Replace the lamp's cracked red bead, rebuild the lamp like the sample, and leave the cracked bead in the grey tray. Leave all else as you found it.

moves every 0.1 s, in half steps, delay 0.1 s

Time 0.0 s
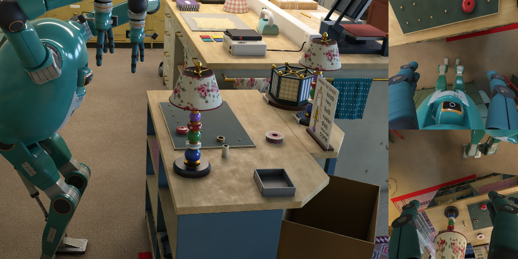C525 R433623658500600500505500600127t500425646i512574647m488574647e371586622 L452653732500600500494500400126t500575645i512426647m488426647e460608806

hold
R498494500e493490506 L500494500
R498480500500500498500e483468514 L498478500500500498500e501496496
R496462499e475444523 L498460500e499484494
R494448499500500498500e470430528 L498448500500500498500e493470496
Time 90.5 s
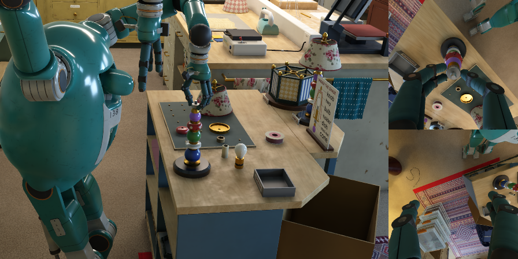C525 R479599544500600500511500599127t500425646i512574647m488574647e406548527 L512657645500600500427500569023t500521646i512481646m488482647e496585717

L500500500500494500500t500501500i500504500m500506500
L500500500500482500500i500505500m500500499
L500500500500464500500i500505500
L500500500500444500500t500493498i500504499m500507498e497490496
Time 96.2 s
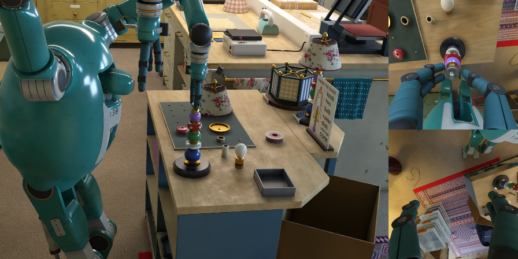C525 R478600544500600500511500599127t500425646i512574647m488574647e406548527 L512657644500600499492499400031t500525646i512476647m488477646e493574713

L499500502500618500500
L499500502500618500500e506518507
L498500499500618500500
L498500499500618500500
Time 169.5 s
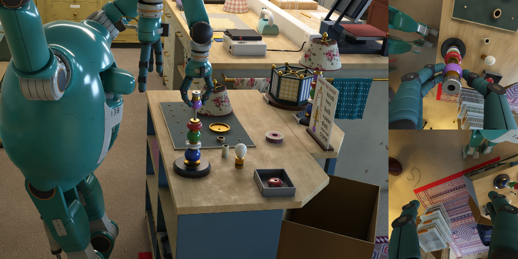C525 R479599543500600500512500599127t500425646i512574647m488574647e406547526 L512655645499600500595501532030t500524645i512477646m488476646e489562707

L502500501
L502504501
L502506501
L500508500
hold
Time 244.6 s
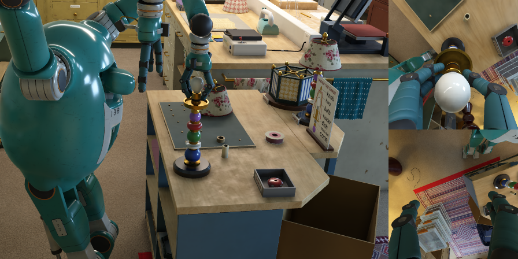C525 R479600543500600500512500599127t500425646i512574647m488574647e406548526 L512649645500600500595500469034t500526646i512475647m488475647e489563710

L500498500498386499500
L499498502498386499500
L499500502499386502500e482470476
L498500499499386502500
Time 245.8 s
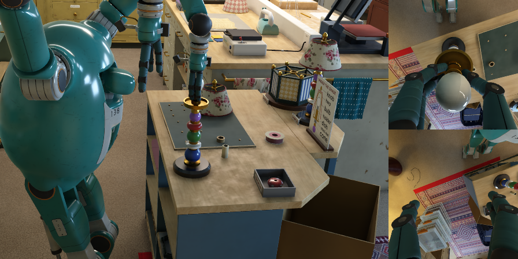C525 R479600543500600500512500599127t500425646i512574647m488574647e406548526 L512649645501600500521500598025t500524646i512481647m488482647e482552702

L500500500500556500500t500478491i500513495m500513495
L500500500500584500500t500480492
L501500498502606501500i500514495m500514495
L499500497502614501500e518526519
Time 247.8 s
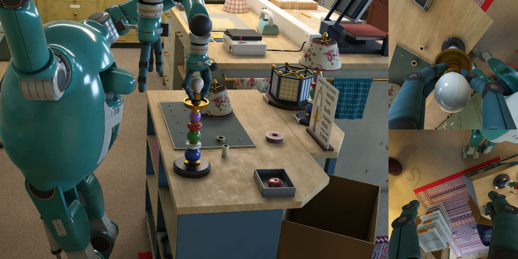C525 R479600543500600500512500599127t500425646i512574647m488574647e406547526 L511649645500600500412500452022t500520646i512482646m488482646e495578717

L500500500500618500500
L500500500500618500500
L500500500500616500500e505516504
L500500500500616500500
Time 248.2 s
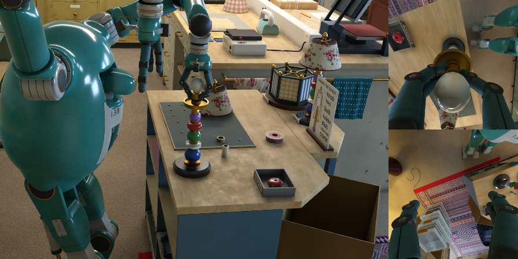C525 R479600543499600500512500599127t500425646i512574647m488574647e406548526 L511649645500600500404500527022t500520646i512482646m488482646e496581718

L500500500500612500500
L500500500502590501500
L500500500500560500500e503504499
L500500500500530500500
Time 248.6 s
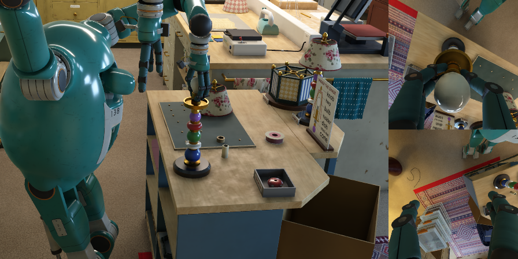C525 R479600543500600500512500599127t500425646i512574647m488574647e406548526 L511649645500600500451500587022t500520645i512482646m488482646e497585719

hold
hold
hold
Lt500486495i500511496m500511496
L498500499500496500500t500495499i500504499m500504499
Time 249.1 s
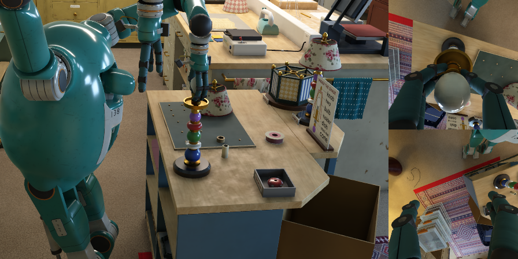C525 R479599543500600500512500599127t500425646i512574647m488574647e406548526 L512649645500600500463500593022t500520646i512482646m488482646e497584719

L498500499500490500500t500501500i500499500m500499500
L500500500500482500500t500502500i500498500m500498500
L500500500500460500500t500503500i500497500m500497500
L500500500500434500500t500504500i500496500m500496500
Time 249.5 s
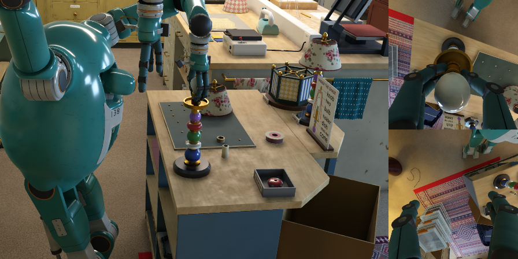C525 R479600543500600500512500599127t500425646i512574647m488574647e406548526 L511649645500600500456501590026t500523646i512480647m488480647e497584719

L500500500500412500500t500504499i500496500m500495500e495484496
L500500500500398500500t500502499m500497500
L501500498500390500500m500498500
L500500500500388500500e494482495
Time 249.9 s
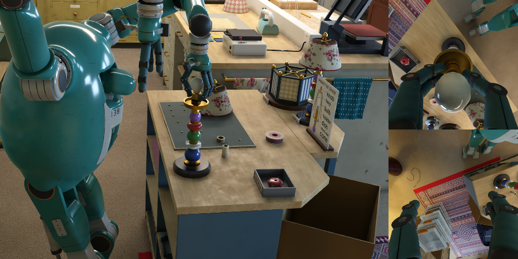C525 R479600543500600500512500599127t500425646i512574647m488574647e406548526 L511649645500600500412500548034t500527645i512476647m488476647e496582718

L498500499498388499500
L499500497498390499500e491478496
L501502498499390502500
L501498498500388500500
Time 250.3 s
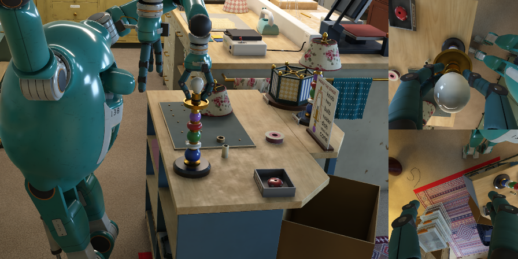C525 R479600543499600500512500599127t500425646i512574647m488574647e406548526 L511650645500600500405500468034t500526645i512475647m488475647e495578717

L500500500500388500500e493480492
L500500500500390500500
L500498500500390500500
L501500498500388500500e493478492
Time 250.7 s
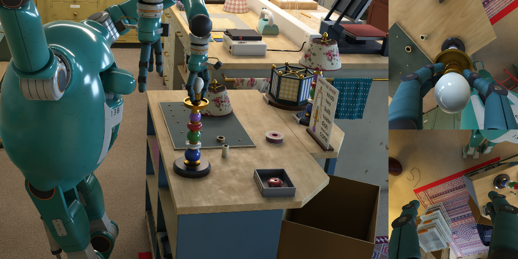C525 R479599543500600500512500599127t500425646i512574647m488574647e406547526 L511649644500600500460500408034t500526645i512475647m488475647e493574715

L502500501500388500500
L502500501498390499500
L500498500498390499500e489476491
L500500500500388500500
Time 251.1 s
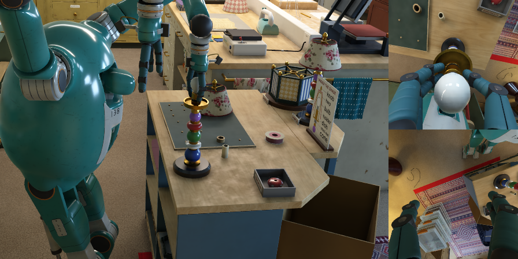C525 R479600543500600500512500599127t500425646i512574647m488574647e406548526 L512649644500600499550499413034t500526645i512475647m488475647e491568713

L500500500500388500500
L500500500500390500500e486474487
L500500500499390502500
L502498501499388502500
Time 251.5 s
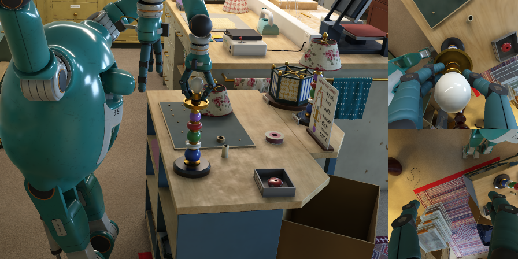C525 R479600543499600500513500599127t500425646i512574647m488574647e406548526 L512650645500600500595500469034t500526645i512475647m488475647e489564711

L499502502500388500500e486472483
L500500500500390500500
L500500500500390500500
L500498500500392500500t500497500i500504500m500505500
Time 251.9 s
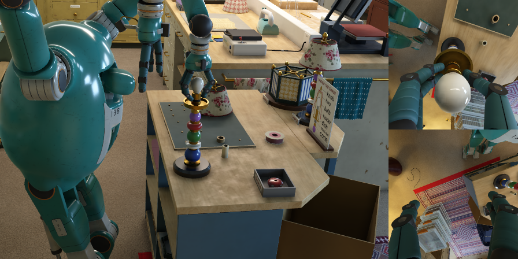C525 R479600543499600500512500599127t500425646i512574647m488574647e407548526 L512650645500600500587500549034t500526645i512475647m488475647e486559708

L497498501500408500500t500496500i500505500
L499500502500430500500t500496500i500505500m500505500e483476484
L500500500500460500500t500496500i500505500m500506500
Lt500496500i500505500m500506500
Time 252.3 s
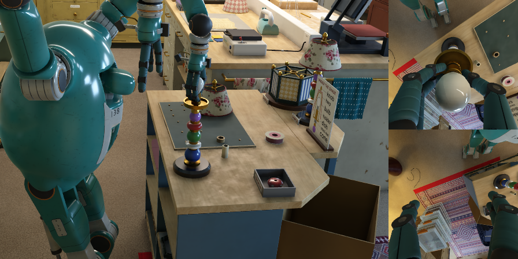C525 R479600543499600500512500599127t500425646i512574647m488574647e406548526 L512649645500600500537500593027t500523645i512479647m488479647e483554704

L500502500t500501500i500500499m500506500
Lt500494498i500505498m500505498
Lt500481493i500514495m500513494
Lt500472487i500521492m500520491
hold
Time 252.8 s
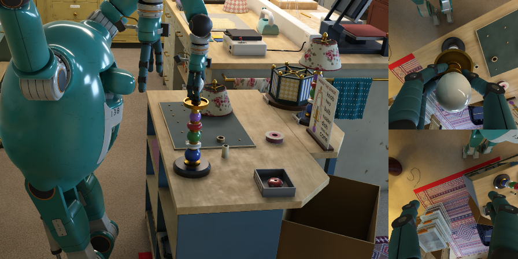C525 R479600543500600500512500599127t500425646i512574647m488574647e406548526 L512649645500600500531500595021t500521645i512482646m488483646e483553703

L500500500500508500500t500473487i500521491m500520491
L500500500500518500500m500521491
L498500499500536500500t500473487i500522491
L498500499500556500500t500472487m500522491
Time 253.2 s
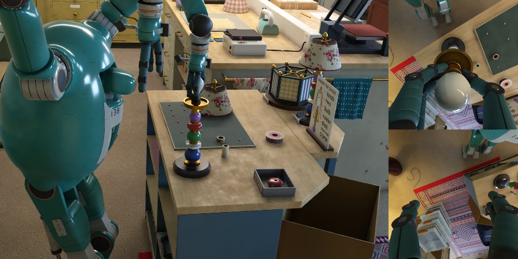C525 R479600543500600500512500599127t500425646i512574647m488574647e406548526 L512649645500600500540500592021t500521645i512482646m488484646e483554703

L497500501500582500500t500471486i500523490m500522490
L497500501500604500500t500470485i500524490m500523490
L497500501500614500500
L499500502501614498500e514526517
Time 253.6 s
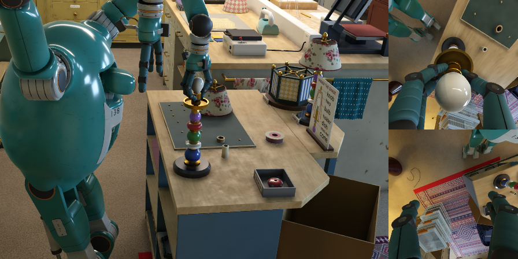C525 R479600543499600500512500599127t500425646i512574647m488574647e406548526 L512650645500600499588500548021t500521645i512483646m488484646e486558708

L499500502501616498500
L498500504503616499500
L498500504500616500500e511524514
L500500504500612500500
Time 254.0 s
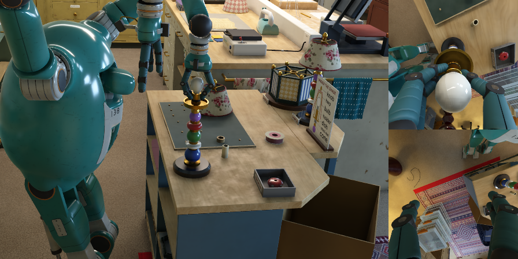C525 R479600542500600500512500599127t500425646i512574647m488574647e406548526 L511650645500600500594500465021t500521645i512483646m488484646e489564712

L500500504501596498500
L501500503501578498500
L501500503500570500500
L501500503500568500500e504510506
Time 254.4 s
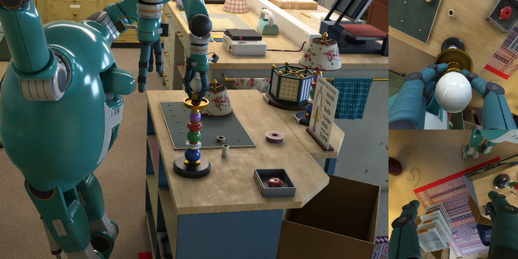C525 R479600542500600500512500599127t500425646i512574647m488574647e406548526 L511650645500600500550500414021t500521645i512483646m488484646e491569714

L501500503500568500500
L501500503501568498500
L503500503500566500500
L503500503500568500500
